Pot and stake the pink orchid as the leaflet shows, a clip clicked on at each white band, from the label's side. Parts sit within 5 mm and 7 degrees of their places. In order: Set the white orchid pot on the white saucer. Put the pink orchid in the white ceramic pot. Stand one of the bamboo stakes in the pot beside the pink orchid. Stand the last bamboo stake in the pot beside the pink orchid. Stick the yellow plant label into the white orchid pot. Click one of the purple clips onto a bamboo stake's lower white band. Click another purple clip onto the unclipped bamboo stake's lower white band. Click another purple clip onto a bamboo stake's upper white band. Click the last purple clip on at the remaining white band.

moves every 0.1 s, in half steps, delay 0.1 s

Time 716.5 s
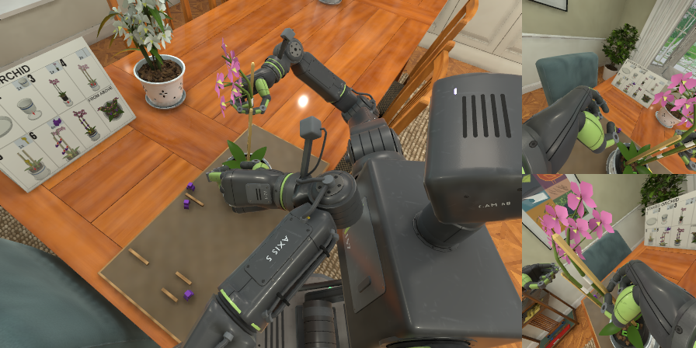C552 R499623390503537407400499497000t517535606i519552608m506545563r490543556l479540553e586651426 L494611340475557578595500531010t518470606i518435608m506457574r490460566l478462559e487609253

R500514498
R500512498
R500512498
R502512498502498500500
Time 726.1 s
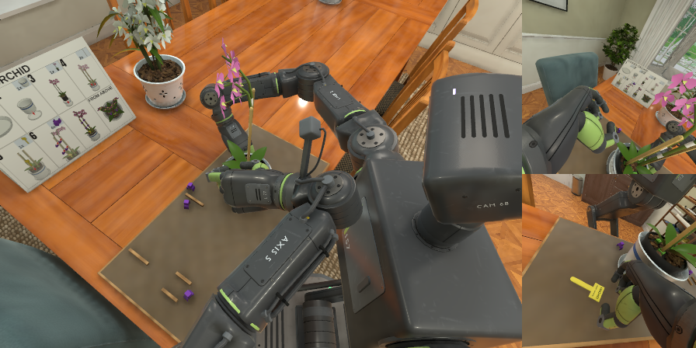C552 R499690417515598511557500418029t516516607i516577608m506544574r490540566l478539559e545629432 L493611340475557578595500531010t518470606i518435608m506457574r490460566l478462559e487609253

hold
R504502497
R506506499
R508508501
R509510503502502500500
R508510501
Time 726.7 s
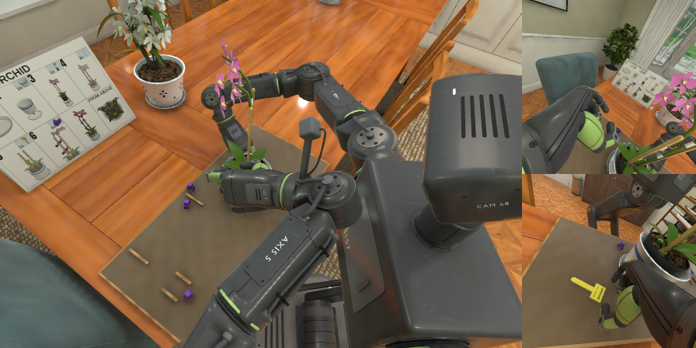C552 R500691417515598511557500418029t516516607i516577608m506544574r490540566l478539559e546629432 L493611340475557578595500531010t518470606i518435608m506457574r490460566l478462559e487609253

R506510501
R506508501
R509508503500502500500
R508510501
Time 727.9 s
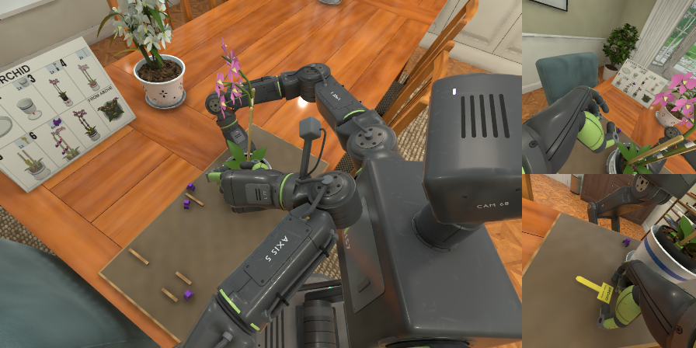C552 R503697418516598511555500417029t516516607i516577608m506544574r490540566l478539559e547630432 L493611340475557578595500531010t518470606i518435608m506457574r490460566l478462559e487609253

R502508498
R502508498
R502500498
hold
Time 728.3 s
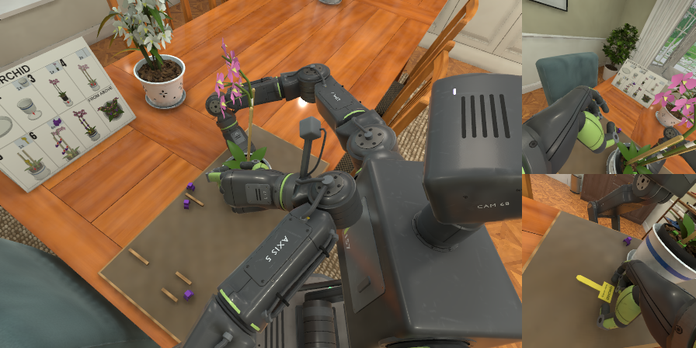C552 R503698418516598511555501417029t516516607i516577608m506544574r490540566l478539559e547630432 L494611340475557578595500531010t518470606i518435608m506457574r490460566l478462559e487609253

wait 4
Rt500501500i500499500
R500502500t501505500i501495500
hold
Rt501505500i501495500
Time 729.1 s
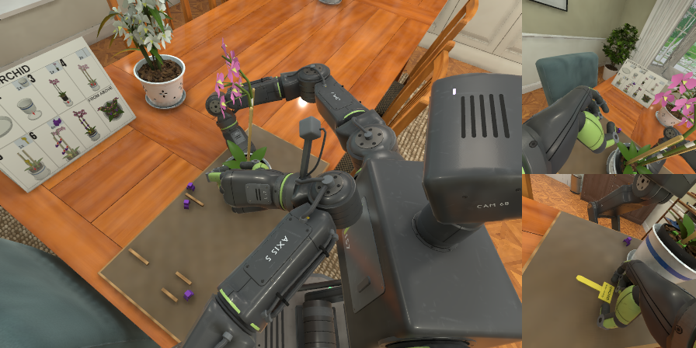C552 R503698419516598511555501417027t516517607i516575608m506544574r490540566l478539559e547630432 L494611340475557578595500531010t518470606i518435608m506457574r490460566l478462559e487609253

Ri500495500
R502500498i501495500
Rt500501500i501495500
Rt499498499i500498499
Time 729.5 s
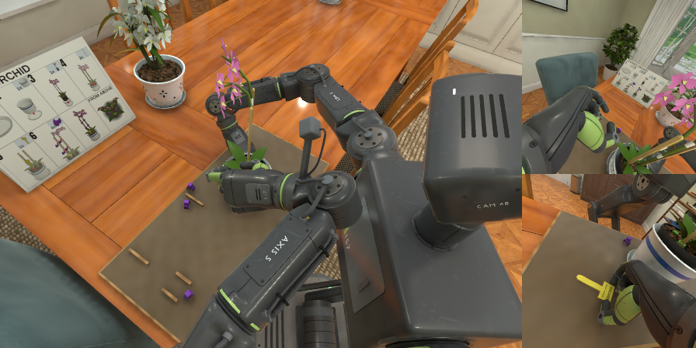C552 R503698419516598511555500417019t517522607i517569608m506544574r490540566l478539559e547630432 L493611340475557578595500531010t518470606i518435608m506457574r490460566l478462559e487609253

Rt499502499i500497499m500500499r500500499
R502502498t500504498i500496498m500500497r500500497l501500497
hold
R502502500t500505498i501494498m500500497r500500497
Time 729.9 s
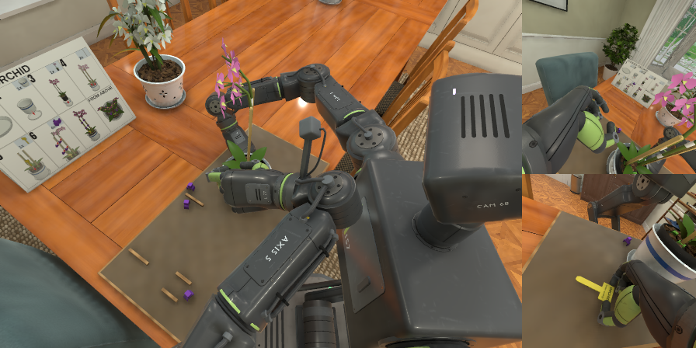C552 R503698418516598511555501417019t517522607i517568608m506544573r490540565l479539558e547630432 L493611340475557578595500531010t518470606i518435608m506457574r490460566l478462559e487609253

Rm500500497r500500497l501501498
Rm500500497l501501498
R502504498m500500497r500500497l500501498
hold
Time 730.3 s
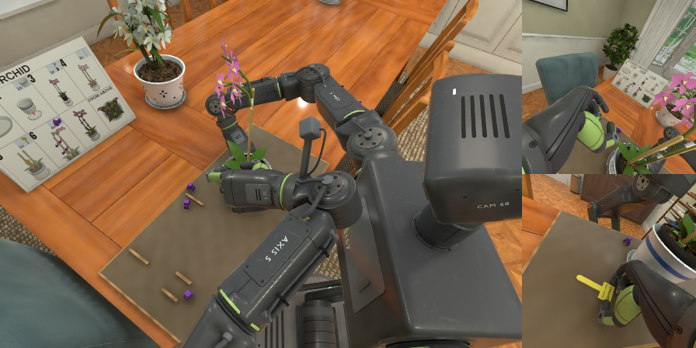C552 R503698418516598511555500417019t517522607i517569608m506544567r490540560l479540554e547630432 L493611340475557578595500531010t518470606i518435608m506457574r490460566l478462559e487609253

R502502498m500500497r500501497l500500498
hold
Rm500500497r500501498l500501498
hold
Rm500501498r499501498
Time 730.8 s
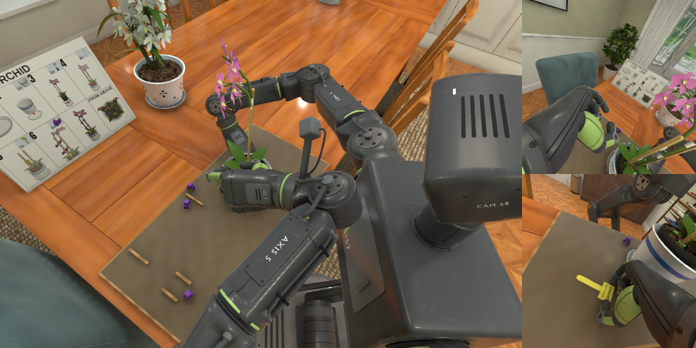C552 R503698418516598511555500417019t517522607i517569608m506544564r490541558l479541552e547630432 L493611340475557578595500531010t518470606i518435608m506457574r490460566l478462559e487609253

Rl501500500
Rt500503498i501495498l501499501
hold
Rt500503499
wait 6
R502488500
R502472502
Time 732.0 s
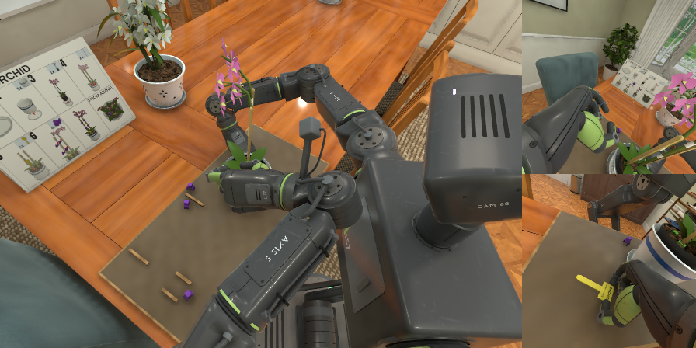C552 R503698418516598511555501417019t518522607i517568608m506545563r490542556l479540552e547630432 L493611340475557578595500531010t518470606i518435608m506457574r490460566l478462559e487609253

R510454512
R521446525
R529448540
R533458547
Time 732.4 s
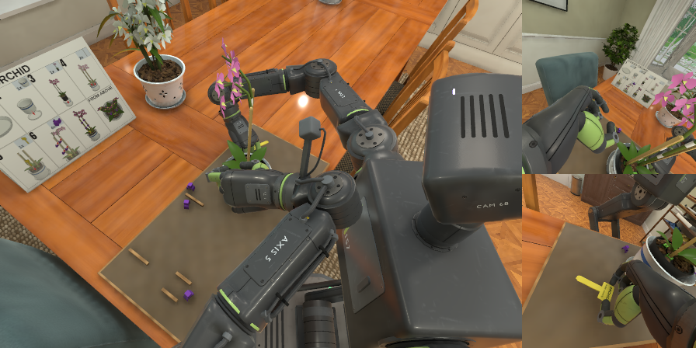C552 R505688422516598511555501417019t518522607i517568608m506545563r490542556l479540552e550627433 L493611340475557578595500531010t518470606i518435608m506457574r490460566l478462559e487609253

R527470540
R519482525
R510492510
hold
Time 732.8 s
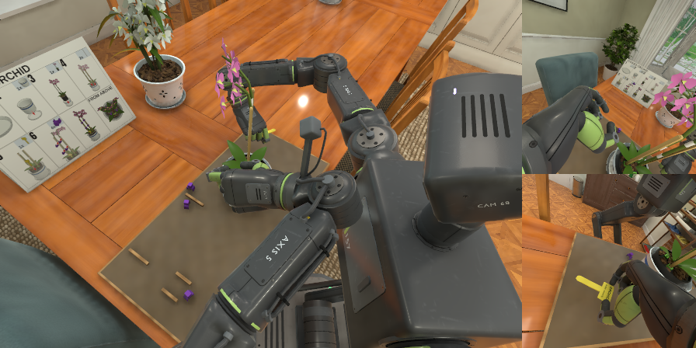C552 R510682430515598511555500417019t518522607i517568608m506545563r490542556l479540552e556623435 L494611340475557578595500531010t518470606i518435608m506457574r490460566l478462559e487609253

R502500498502500500500
hold
hold
B500501498
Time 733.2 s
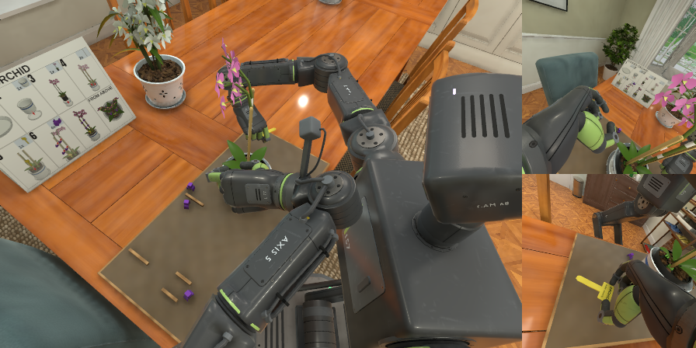C552 R510682430516598511555501417019t518522607i517568608m506545563r490542556l479540552e556623435 L493611340475557578595500531010t518470606i518435608m506457574r490460566l478462559e487609252

B499505490
B499511479
B499518468
B498523458
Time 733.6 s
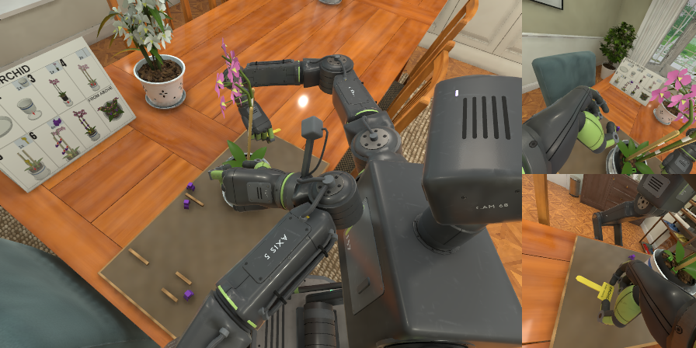C552 R516682430516598511552501415019t518522607i517568608m506545563r490542556l479540552e561623433 L495611341478557579596500527010t518470606i518435608m506457574r490460566l478462559e485609253

B498528449
B498533441
B498537434
R500502498 B498539428
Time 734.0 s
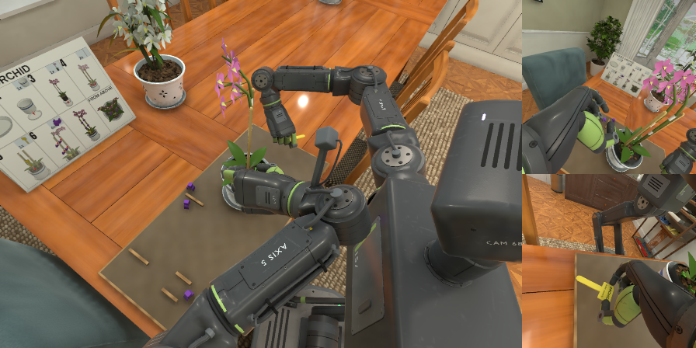C552 R537682425518598508538501407019t518522607i517568608m506545563r490542556l479540552e580623423 L503611340491557582599500511010t518470606i518435608m506457574r490460566l478462559e479609255

B499541424
B499543420
B498544420
B498544420
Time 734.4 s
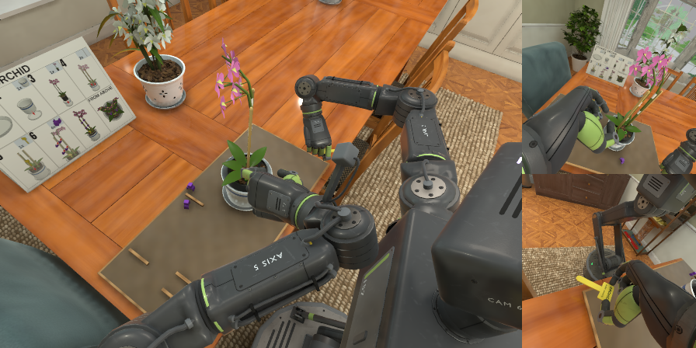C552 R566682413519598504515501401019t518522607i517568608m506545563r490542556l479540552e606623401 L513611338510557582599500488010t518470606i518435608m506457574r490460566l478462559e471609260

B498543421
B499540425
B498538431
B498535437
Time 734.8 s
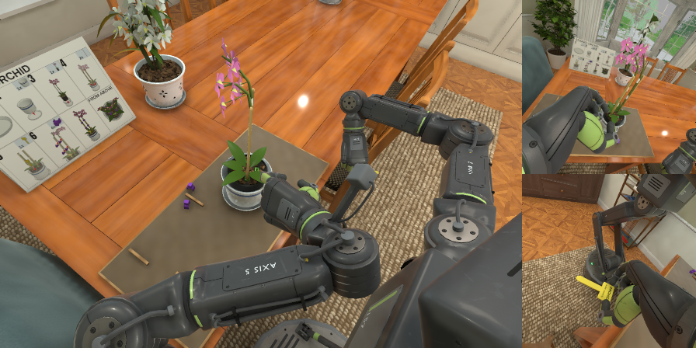C552 R591682394519598500493501400019t518522607i517568608m506545563r490542556l479540552e628623373 L523611333528557577594500466010t518470606i518435608m506457574r490460566l478462559e464609268

B498530444
B499525453
B499520463
B499514474
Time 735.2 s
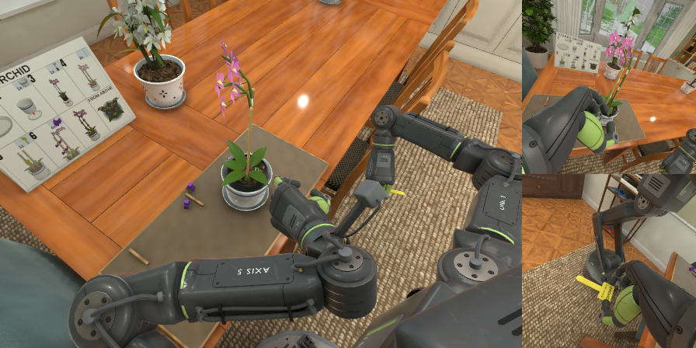C552 R606682378519598496477501403019t518522607i517568608m506545563r490542556l479540552e640623350 L528611329540557572587500451010t518470606i518435608m506457574r490460566l478462559e460609274

B499508484
hold
hold
hold
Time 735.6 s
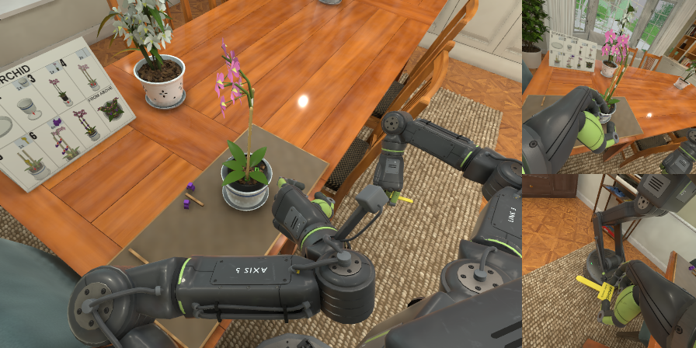C552 R609682374519598496473501404019t518522607i517568608m506545563r490542556l479540552e643623343 L530611328543557570585500448010t518470606i518435608m506457574r490460566l478462559e459609277

hold
hold
hold
hold
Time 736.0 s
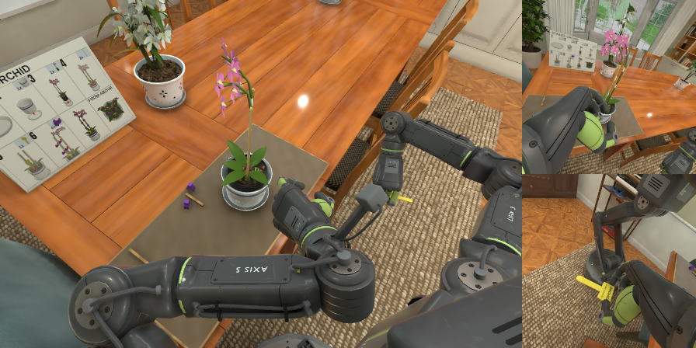C552 R609682374519598496473501404019t518522607i517568608m506545563r490542556l479540552e643623343 L530611328543557570585500448010t518470606i518435608m506457574r490460566l478462559e459609276

hold
R482498499503500506500
R457494499504498511500 L499502496
R431486498507496519500
